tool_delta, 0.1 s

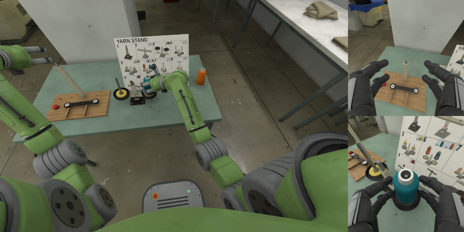R -139 530 543, -62 58 53, 68 6 73, 55, tips 19 -35 146, 18 36 146, -18 37 146, -18 -37 146. L -536 314 459, -27 53 80, 95 0 32, 76, tips 19 46 146, 18 -46 146, -18 -46 147, -18 46 147. Base. Camera 662, 0 85 53, 100 0 0

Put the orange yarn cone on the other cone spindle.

R499500485500500500524t500488500i500512500m500511500r500489500 L500500500500500500501t500500500i500500500m500500500r500499500 B500500500
